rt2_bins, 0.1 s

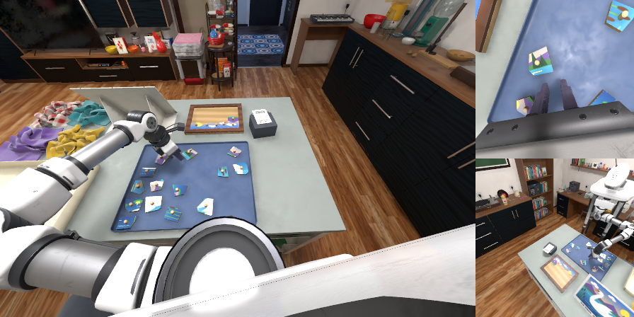R 709 144 72, 13 -20 -97, -86 -51 -1, 23. Base. Camera 243 -16 610, 59 -13 -80, -21 -98 0

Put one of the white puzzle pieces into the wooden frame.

0 114 144 128 128 128 128 192 128 128 128
